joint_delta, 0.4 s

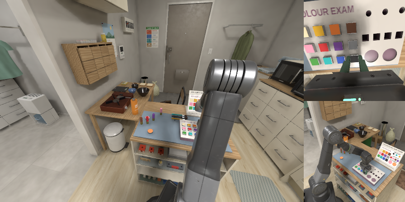R joints -14 33 95 0 52 -11, 509 42 58, 0 0 -100, 42 -91 0, 25. Torso joints 334. Base. Camera -95 53 638, 69 50 -52, 58 -81 0

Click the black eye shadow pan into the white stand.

R500500499500502500515 B500500500
